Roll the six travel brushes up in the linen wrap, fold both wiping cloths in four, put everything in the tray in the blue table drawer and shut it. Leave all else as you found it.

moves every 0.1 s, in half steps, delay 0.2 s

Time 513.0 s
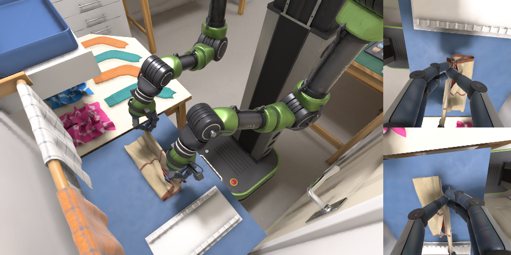C556 R454662363497600498581503558000t500494647i512505647m488505648e517634442 L487662317497600498418497442000t500507646i512495647m488496648e579634357

R489490495502500497500 L491490491
R493492495 L493494495
R497496498 L497496498
hold
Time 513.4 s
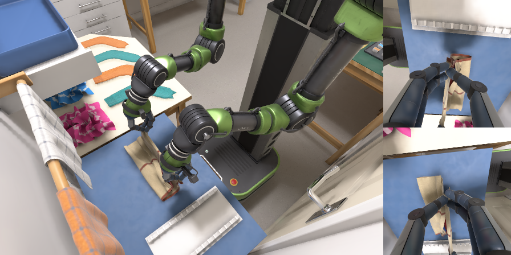C556 R452661361500600499581501558000t500494647i512505647m488505648e514633439 L485661315499600500418499442000t500507646i512495647m488496648e576633356

hold
hold
hold
hold
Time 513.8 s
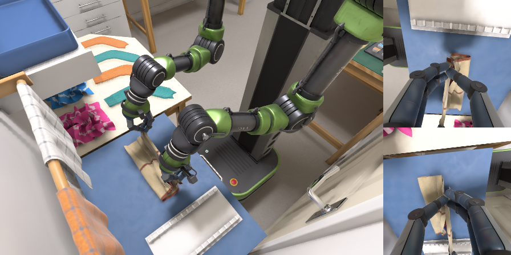C556 R452661361500600499581501558000t500494647i512505647m488505648e514633438 L484661315499600500418499442000t500507646i512495647m488496648e575633356

hold
hold
hold
hold
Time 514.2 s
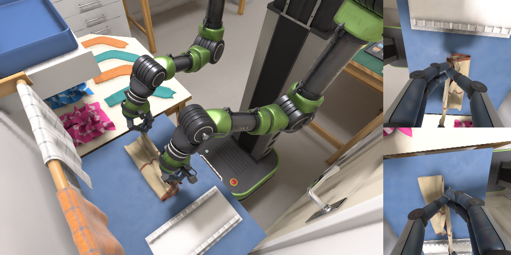C556 R452661361500600499581501558000t500494647i512505647m488505648e514633438 L484661315499600500418499442000t500507646i512495647m488496648e575633356

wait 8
L501496498
R499496502
R499492502 L498492499
R497490500 L498492499
R498490499 L498490499
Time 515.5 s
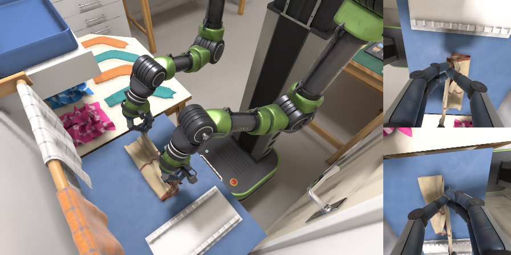C556 R451660361500600499581501558000t500494647i512505647m488505648e513633438 L484660315499600500418499442000t500507646i512495647m488496648e575633355

R497490498 L498488499
R497488498 L497488498
R496488499 L497488498
R496488499 L497488498
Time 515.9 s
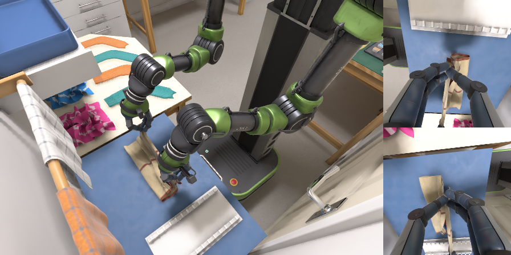C556 R451659360500600499581501558000t500494647i512505647m488505648e513633437 L484659315499600500418499442000t500507646i512495647m488496648e574633355

R496488499 L497488498
R497490498 L498488496
R498490499 L500490497
R498492499 L498492499
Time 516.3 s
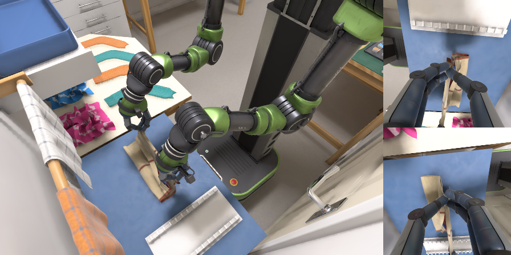C556 R450657360500600499581501558000t500494647i512505647m488505648e512633436 L482657314499600500418499442000t500507646i512495647m488496648e572633354

L500494500
R499496502 L500496500
hold
hold
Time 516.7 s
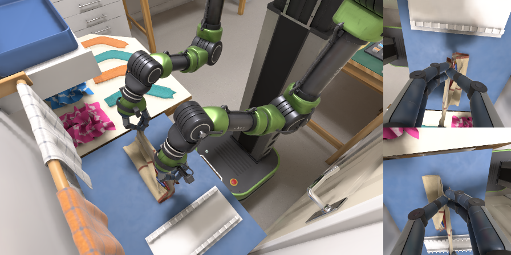C556 R449656359500600499581501558000t500494647i512505647m488505648e511632435 L482656314499600500418499442000t500507646i512495647m488496648e571633354

hold
hold
hold
hold
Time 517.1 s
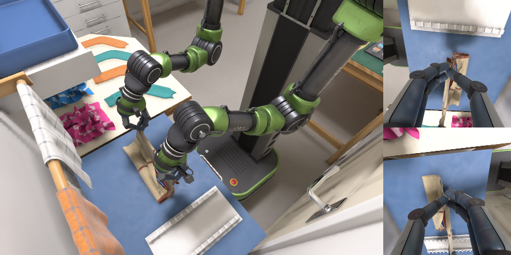C556 R449656359500600499581501558000t500494647i512505647m488505648e511632435 L482656314499600500418499442000t500507646i512495647m488496648e571633354

hold
hold
hold
hold
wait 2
